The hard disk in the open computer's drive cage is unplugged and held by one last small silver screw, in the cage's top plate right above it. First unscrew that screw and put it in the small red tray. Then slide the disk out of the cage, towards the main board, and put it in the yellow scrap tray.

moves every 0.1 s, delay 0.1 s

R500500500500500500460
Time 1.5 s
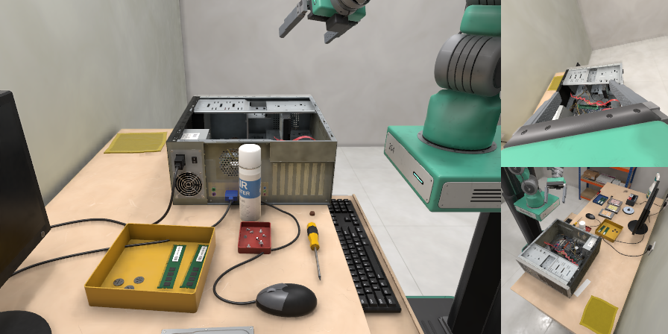C526 R531526481463551578593515534110e624460453

R499501499499501501460
R498502498498502502460
R496504497496503503500
R494506496494505505500
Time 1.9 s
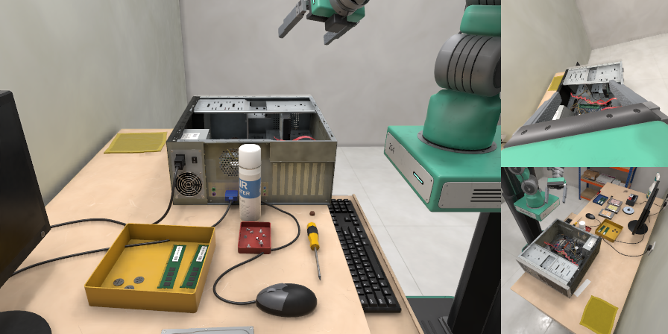C526 R530527480464552577593519531110e623460452

R492508494492507507500
R489510491490508508500
R488511490488509509460
R487512490487510511460
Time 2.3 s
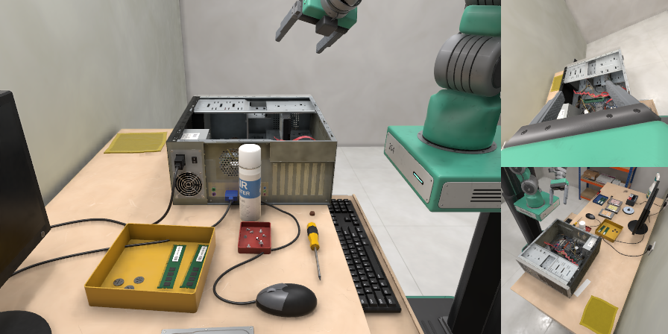C526 R526531477466558574593533516086e620460449

R487512490487511511462
R487512489487511511500
R487512488487510511500
R487512489487510511500
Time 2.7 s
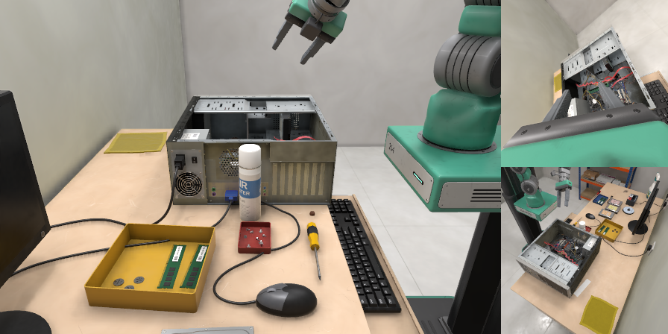C526 R521536472467566568587549494054e616460447

R487512489487510510500
R488512489487511510500
R489512489487510511500
R491511489487510511500
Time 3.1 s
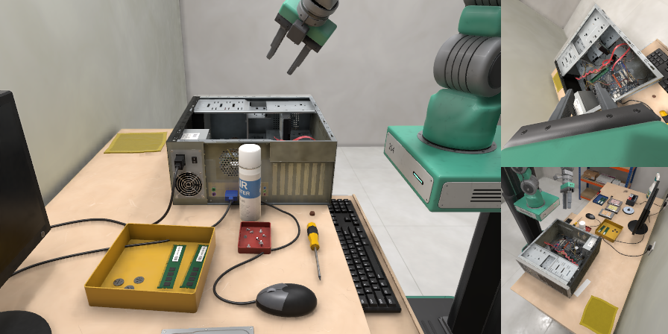C526 R515542467466573559574559469048e614460446

R493511489487510510500
R494510488486511510500
R496510488486511510500
R498509488487511510500
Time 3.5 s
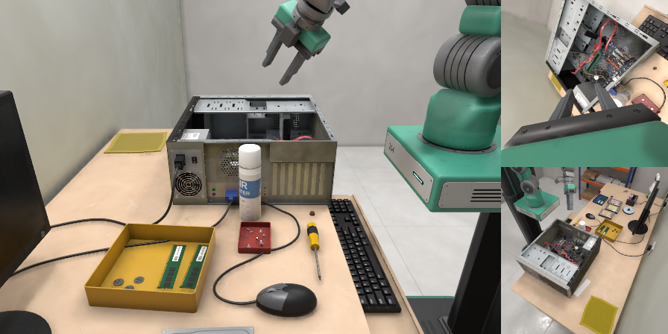C526 R513546463464578551561561449048e616461447

R500510488487510510500
R501509488486510510500
R502509488486510510500
R502508488486511510500
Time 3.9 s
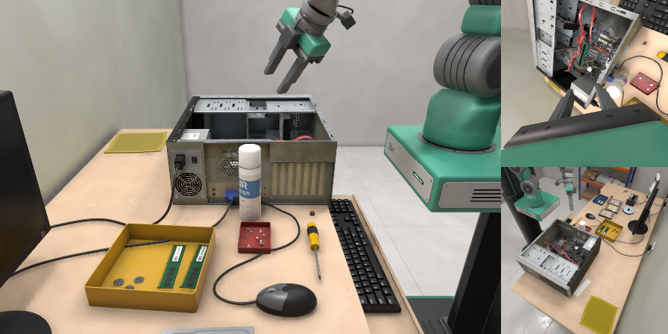C526 R513550458460581542542558430048e620461449

R502509488486511510500
R502508488486511509500
R502508488486510509500
R502508488486510510500
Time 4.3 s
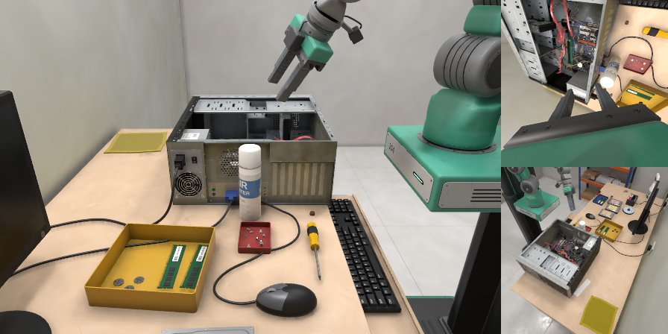C526 R514553453454582533522547414048e625462451

R503508489486511510500
R502508489486511509500
R502508488486511509500
R502508488487511509500
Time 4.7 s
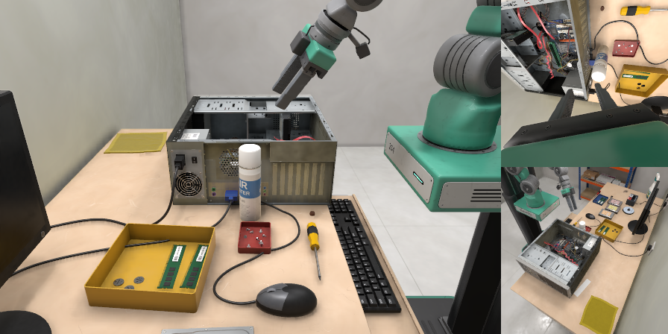C526 R515557447446581524500529404048e630463453

R503508488487512508500
R504509488486513506500
R505509489486513503500
R507510490486514501500
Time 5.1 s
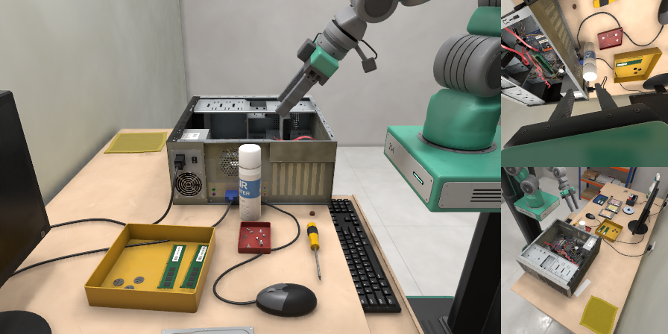C526 R516560443444580520482511402048e632464454

R507510490487514499500
R508510490487514496500
R509510490488514494500
R509510491488514492500
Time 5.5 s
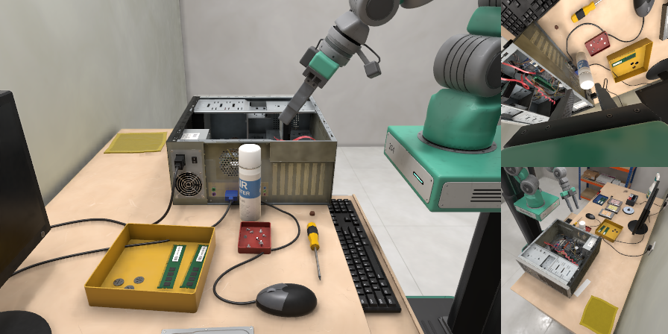C526 R520565438452587515460494409048e631464453

R509509491489514491500
R509509491488514491500
R510509491488513491500
R510509491488513491500
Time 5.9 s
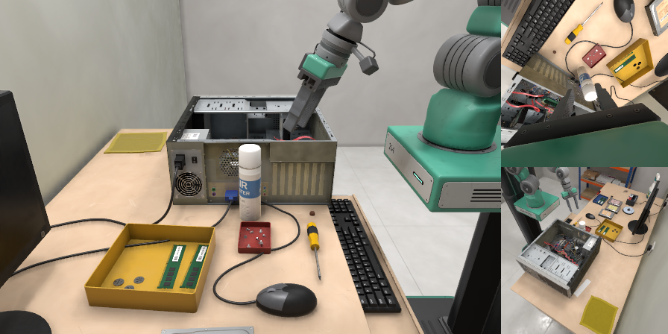C526 R523569435464593509443486419048e627463451

R510509491489513491500
R509509491489514491500
R509509491489514491500
R509509490488513491500
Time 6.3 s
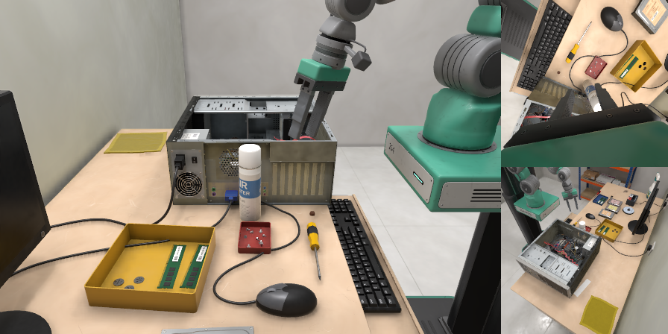C526 R527572431477597499426482435048e623463449

R510509490488513492500
R509509490488514492500
R508511491489514491500
R507514492489514491500
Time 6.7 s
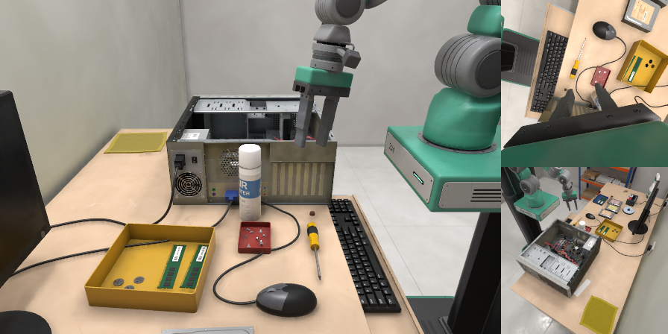C526 R531576427488598487413483454048e619462448

R506518492489514492500
R506521493489515492500
R505524494490515492500
R503527495490515492500
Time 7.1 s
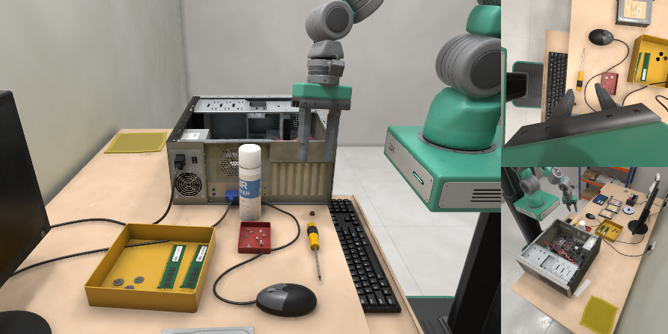C526 R533585424495596474403489477048e610463448

R502529496491515493500
R502530497492515494500
R501527498493512495500
R500523499495510496500
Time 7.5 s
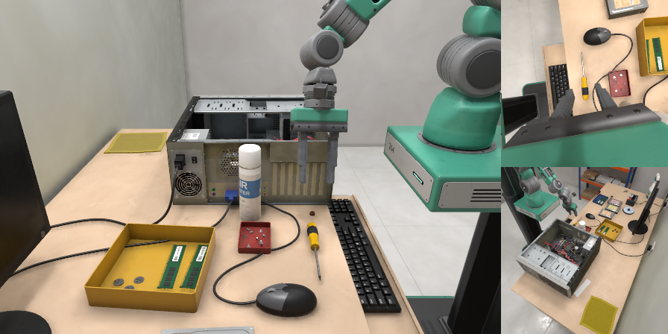C526 R534598423498592462400497499048e598466450

R500518499496507497500
R500511500498505498500
R500506500499503499500
hold
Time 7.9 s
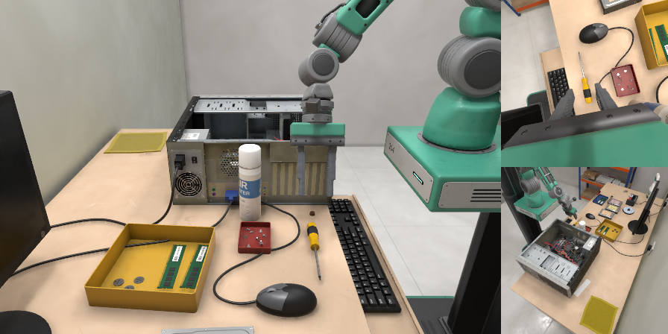C526 R534603423498591460400500506048e592469451

hold
hold
R500505500
R501510500499500500500
R501517501
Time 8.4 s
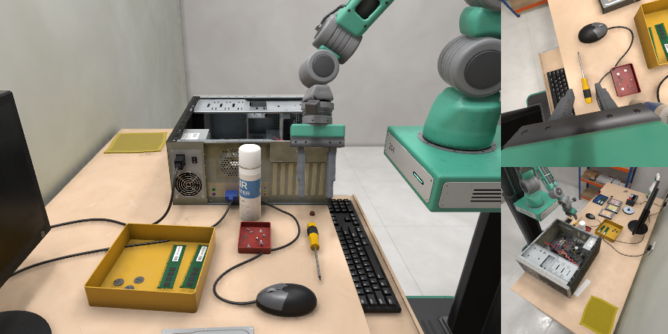C526 R534604422498591459400500506048e590470451

R500522501499500500500
R500528501498500500500
R500531502498500501500
R501530502
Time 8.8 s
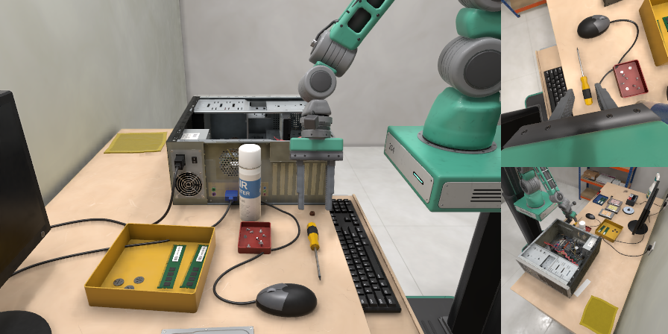C526 R534614423498590457400501506048e581475454

R501525501
R501523500
R500520500
R499515500
